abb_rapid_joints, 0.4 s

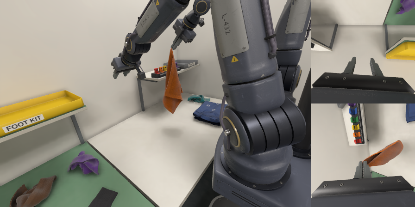R joints -87 14 -67 98 -31 44 -53, 515 -141 523, 70 -5 -71, -71 6 -71, 2. L joints -45 25 -41 100 -6 7 2, 619 153 430, 81 -10 -57, 13 99 0, 43. Torso joints 551. Base. Camera 37 527 563, 64 -65 -41, -74 -67 -9
T_ROB_R: MoveAbsJ [-86.5,14.1,-67.1,98.0,-31.1,43.8,-53.0], vmax, fine, tool0;
T_ROB_R: g_MoveTo 2.1;
T_ROB_L: MoveAbsJ [-44.5,25.1,-41.5,100.4,-5.6,7.2,1.6], vmax, fine, tool0;
T_ROB_L: g_MoveTo 42.7;
Set_torso [551.2];
Set_base [0.0,0.0,0.0];

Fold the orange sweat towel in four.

T_ROB_R: g_MoveTo 4.2;
T_ROB_L: MoveAbsJ [-43.5,25.8,-40.5,100.2,-6.2,8.2,0.5], vmax, fine, tool0;
Set_base [0.0,-0.2,0.0];
